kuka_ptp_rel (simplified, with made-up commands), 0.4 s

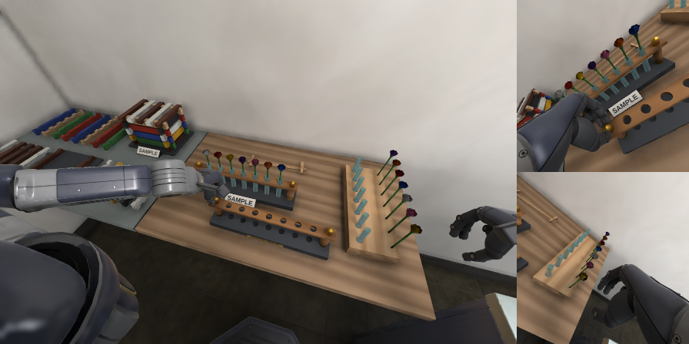R joints 93 75 -69 124 72 -82 26, 393 -339 227, 0 0 -100, 100 -1 0, 33, tips 15 23 124, 24 70 125, 6 70 125, -10 40 66, -22 39 60. L joints 73 93 -108 123 47 -53 68, 430 252 119, 0 0 -100, -100 0 0, 11, tips 13 -32 124, 24 -58 126, 6 -59 125, -10 -42 59, -21 -41 53. Torso joints 549. Base. Camera 110 22 630, 66 19 -73, 27 -96 0

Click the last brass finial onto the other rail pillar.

R: PTP_REL {A1 -0.87, A2 -0.34, A3 -0.29, A4 -0.09, A5 0.39, A6 0.41, A7 -1.39}
R: GRIP(26.7)
R: SET_thumb({thumb_x -0.1, thumb_y 4.6, thumb_z 0.0})
R: SET_index({index_x -0.4, index_y -2.0, index_z -0.5})
R: SET_middle({middle_x 0.0, middle_y -1.2, middle_z -0.3})
L: PTP_REL {A1 0.12, A2 0.19, A3 0.12, A4 -0.02, A5 0.31, A6 0.12, A7 -0.19}
L: GRIP(10.4)
L: SET_thumb({thumb_x -0.7, thumb_y 4.8, thumb_z 1.0})
L: SET_index({index_x 0.6, index_y -3.8, index_z 1.4})
L: SET_middle({middle_x 0.1, middle_y -2.0, middle_z 0.7})
L: SET_ring({ring_x 0.2, ring_y 0.9, ring_z 0.3})
L: SET_little({little_x -0.7, little_y 0.0, little_z 0.3})
